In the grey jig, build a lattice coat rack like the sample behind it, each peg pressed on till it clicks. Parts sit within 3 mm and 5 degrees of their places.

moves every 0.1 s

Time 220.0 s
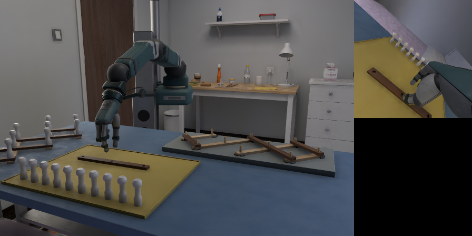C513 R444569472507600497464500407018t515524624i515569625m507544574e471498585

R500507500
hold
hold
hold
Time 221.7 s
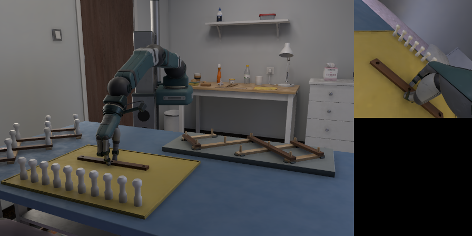C513 R444579472507600497464500407009t515529625i515561626m507544574e470504584

Rt500507498i501494498
R500499500m500500497
R500496500m500500497
R500492500m500500497
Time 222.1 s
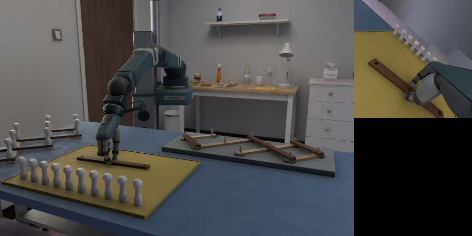C513 R444579472507600497464500407008t515530624i516561625m507544570e471503584

R500490500
R500489500t501506499m500500497
R500487500
R500483500
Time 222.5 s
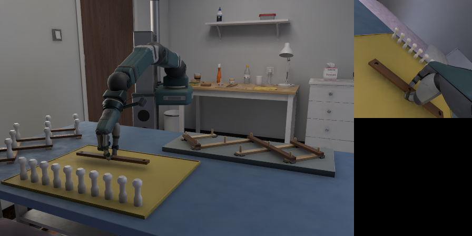C513 R444575472507600497464500407008t515530624i516561625m507544567e471501585

R500479501
R501473503
R501466508
R502465521
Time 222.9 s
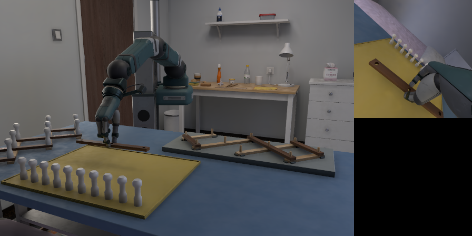C513 R444564473507600497464500407008t515530624i516561625m507544567e471493587

R504467533500501500500
R506476544
R507486550501502499500
R507494549501502499500
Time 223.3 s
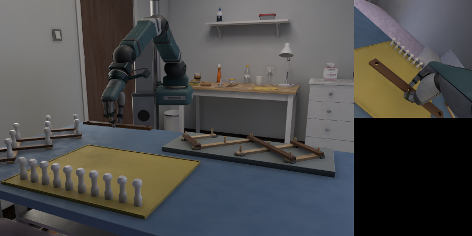C513 R446553490507600496462499408008t515530624i516561625m507544567e474470599

R507498544
R505500536501501500500
R504501529
R503500520
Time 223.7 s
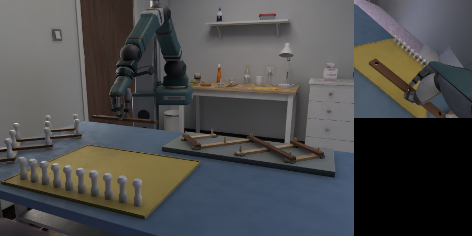C513 R449553506507600496460499408008t515530624i516561625m507544566e476458610

R502500513
R501500506
R500500502
hold
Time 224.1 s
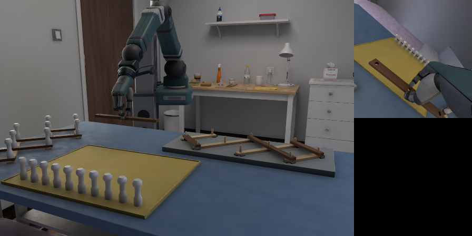C513 R450553510507600497460500408008t515530624i516561625m507544566e477456612

hold
R500500500500501499500 B501500499
B505500496
R500500500500500500500 B512500493
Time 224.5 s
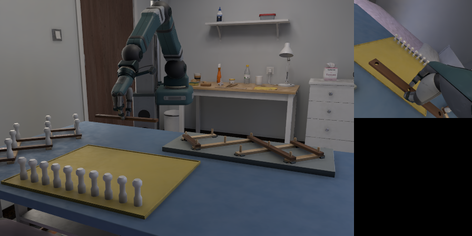C513 R449553510508600497459500409008t515530624i516561625m507544566e477456612

B519500489
B524500485
Rt502507498 B530499481
B536499477
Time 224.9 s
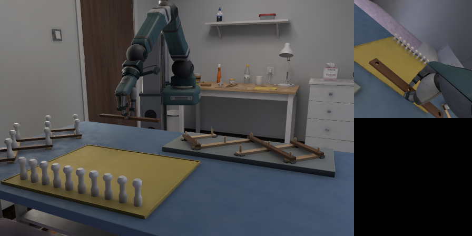C513 R453553511508600496455500411008t516530624i516561625m507544567e484456612

B542499475
B547499473
R499500500 B551499469
B556498465
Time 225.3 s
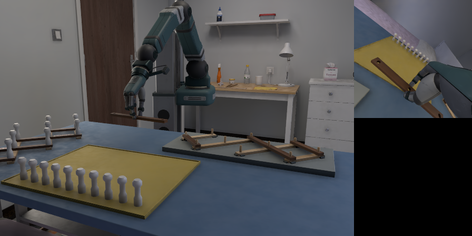C513 R460553512507600496447500415008t516530624i516561625m507544566e499456610

B560498462
B564498461
B567497460
B570497456
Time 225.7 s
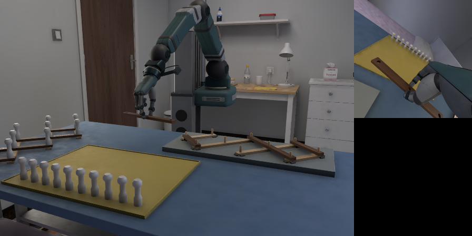C513 R469553513507600495437500422008t516530624i516561625m507544566e519456606

B572497456
Rt500506499 B574497456
B575497454
B576497453
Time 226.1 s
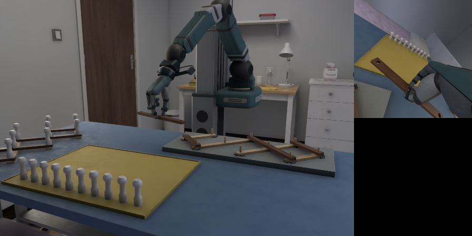C513 R480553513506600494428500431008t516530624i516561625m507544566e542456598

B576496453
B576496453
B575497455
B574497457
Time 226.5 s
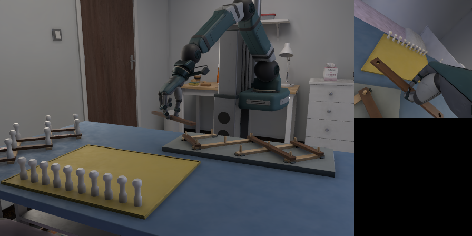C513 R491553511505600493419500441008t516530625i516561625m507544566e564456587

B572497456
R499500501 B569497457
B566497460
B562497462
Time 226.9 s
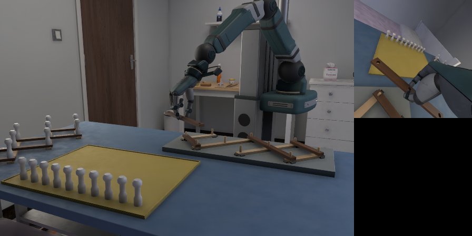C513 R500553508504600493412500452008t516530625i516561625m507544566e582456574

B560497465
B555498468
B550498471
B545498473
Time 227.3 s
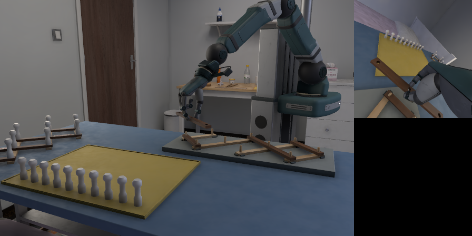C513 R508553505503600492408500461008t516530625i516561625m507544566e596456562

R500499500 B540499476
B535499481
R500500500 B529499483
R500500500 B523499487
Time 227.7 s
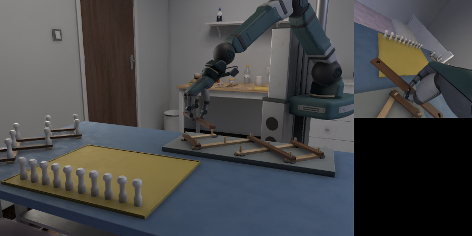C513 R512553502503600492406500467008t516530625i516561625m507544566e605456553

B516499491
R500500500 B510499495
hold
hold
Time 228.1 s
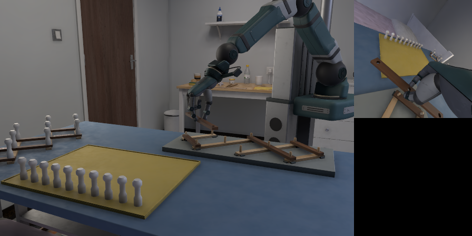C513 R514553501503600492405500467008t516530625i516561625m507544566e607456550

hold
hold
hold
Rt499506498
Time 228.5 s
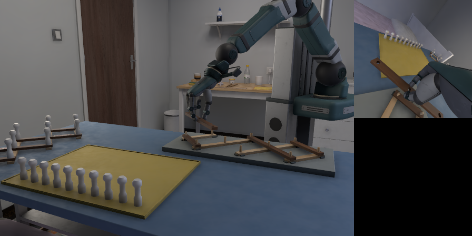C513 R513553501503600492405500468008t516530624i516561625m507544566e607456550

hold
hold
hold
R507500503 B500500500
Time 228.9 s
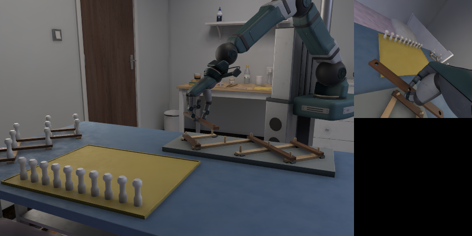C513 R514553501503600492405500468008t515530624i516561625m507544566e607456550

R515500505
R524500508499501499500
R528502510
R533506512499501499500
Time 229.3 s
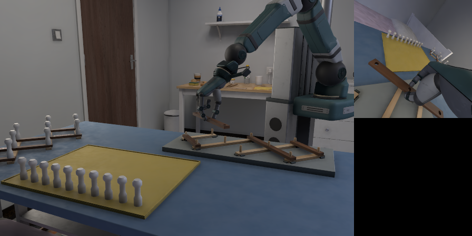C513 R524554505503600491405500469008t515530624i516561625m507544566e613452553

R535509513499501499500
R532515512
R525520509500501499500
R515521505
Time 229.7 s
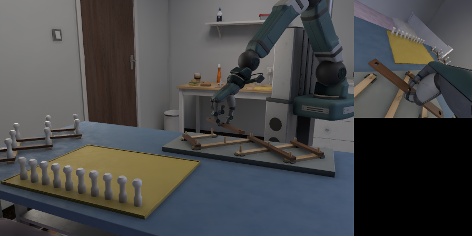C513 R536560509504599490405501470008t515530624i516561625m507544566e618448555

R507519502500500499500
R502515501
R500510500
Rt502506499
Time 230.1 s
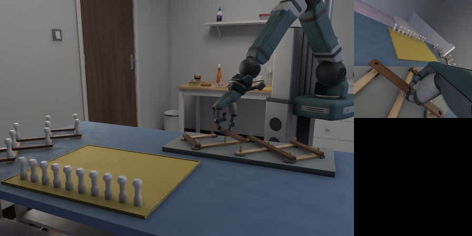C513 R537566510505599490405501470008t515530624i516561625m507544566e616449554

R500501500
hold
hold
R501503500500499500500
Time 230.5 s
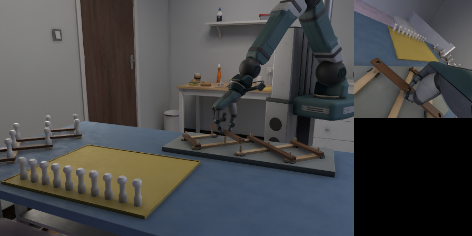C513 R537566510505599490405501470008t516530624i516561625m507544566e615450554

R501505500501498500500
R500505500
R500503499
R501503499
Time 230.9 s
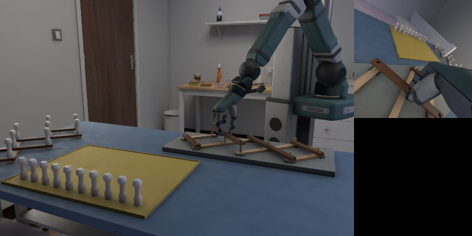C513 R537568510505599491405502468008t516530624i516561625m507544566e614450553

R501503500
hold
R500502501
R500503501
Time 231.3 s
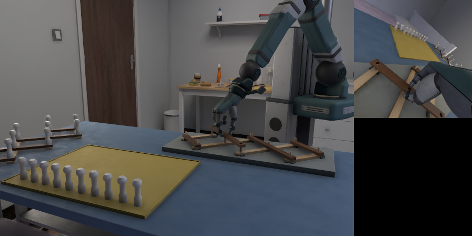C513 R537569510505599491405502468008t516530624i516561625m507544566e614451553

R499503501
R499502500
hold
Rt499506499
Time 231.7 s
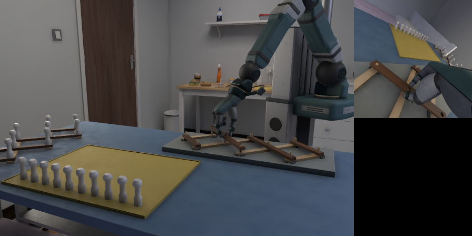C513 R537570510505599491405502468008t516530624i516561625m507544566e613451553

R500500500
hold
hold
R500501499
